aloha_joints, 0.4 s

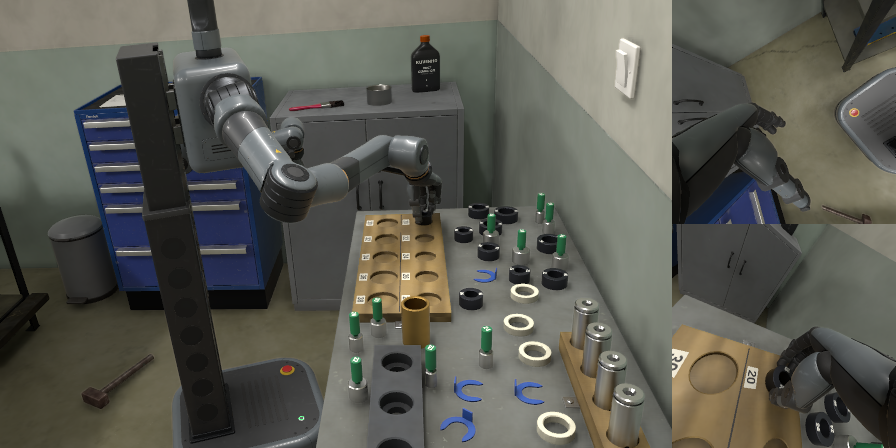R joints 11 70 -28 125 66 -51 -3, 497 -222 893, 1 -1 -100, 67 74 0, 33, tips 17 21 123, 26 70 125, 6 71 125, -14 42 57. L joints -32 18 -8 132 8 -100 8, 239 316 776, -62 9 -78, -78 -5 62, 96, tips 17 13 122, 29 -106 123, 6 -107 125, -18 -107 121. Torso joints 672. Base. Camera -12 -1564 1543, 19 89 -42, 97 -24 -8
[-0.561, 0.317, -0.144, 2.310, 0.142, -1.751, 0.141, 1.00, 0.017, 0.013, 0.122, 0.029, -0.106, 0.123, 0.006, -0.107, 0.125, -0.018, -0.107, 0.121, 0.191, 1.228, -0.486, 2.183, 1.150, -0.887, -0.057, 0.34, 0.017, 0.021, 0.123, 0.026, 0.070, 0.125, 0.006, 0.071, 0.125, -0.014, 0.042, 0.057, 0.672, 0.000, 0.000, 0.000]

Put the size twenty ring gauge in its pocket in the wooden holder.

[-0.561, 0.317, -0.144, 2.310, 0.142, -1.751, 0.141, 1.00, 0.017, 0.013, 0.122, 0.029, -0.106, 0.123, 0.006, -0.107, 0.125, -0.018, -0.107, 0.121, 0.187, 1.220, -0.495, 2.176, 1.139, -0.880, -0.060, 0.19, 0.018, 0.031, 0.121, 0.025, 0.064, 0.123, 0.006, 0.065, 0.122, -0.013, 0.042, 0.057, 0.672, 0.000, 0.000, 0.000]
